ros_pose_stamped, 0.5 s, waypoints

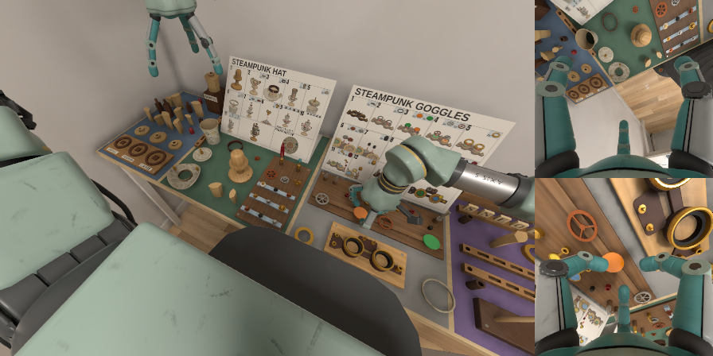R 451 -108 860, -1 0 -100, -47 88 1, 47, tips 0 -32 132, 27 16 133, -27 16 132. L 451 419 1183, 0 0 -100, 0 -100 0, 142, tips 0 82 147, 71 -41 147, -71 -41 147. Base. Head 26 53. Camera 92 34 1386, 53 27 -80, 45 -90 0
right_pose: {position: {x: 0.4509, y: -0.1081, z: 0.8604}, orientation: {x: 0.244, y: -0.970, z: -0.002, w: 0.004}}
right_gripper: {position: 0.0472}
right_thumb: {thumb_x: 0.0000, thumb_y: -0.0316, thumb_z: 0.1324}
right_index: {index_x: 0.0274, index_y: 0.0157, index_z: 0.1327}
right_middle: {middle_x: -0.0274, middle_y: 0.0159, middle_z: 0.1323}
left_pose: {position: {x: 0.4513, y: 0.4190, z: 1.1830}, orientation: {x: 1.000, y: 0.000, z: -0.001, w: 0.001}}
left_gripper: {position: 0.1421}
left_thumb: {thumb_x: 0.0000, thumb_y: 0.0820, thumb_z: 0.1466}
left_index: {index_x: 0.0711, index_y: -0.0410, index_z: 0.1465}
left_middle: {middle_x: -0.0711, middle_y: -0.0411, middle_z: 0.1465}
base: {forward: 0.0000, left: 0.0000, turn_left: 0.000}
head: {pan: 0.462, tilt: 0.930}

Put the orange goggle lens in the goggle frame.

right_pose: {position: {x: 0.4755, y: -0.1098, z: 0.8394}, orientation: {x: 0.241, y: -0.970, z: 0.000, w: 0.000}}
right_gripper: {position: 0.0474}
right_thumb: {thumb_x: 0.0000, thumb_y: -0.0314, thumb_z: 0.1324}
right_index: {index_x: 0.0268, index_y: 0.0157, index_z: 0.1326}
right_middle: {middle_x: -0.0269, middle_y: 0.0153, middle_z: 0.1322}
left_pose: {position: {x: 0.4508, y: 0.4191, z: 1.1832}, orientation: {x: 1.000, y: 0.000, z: 0.000, w: 0.001}}
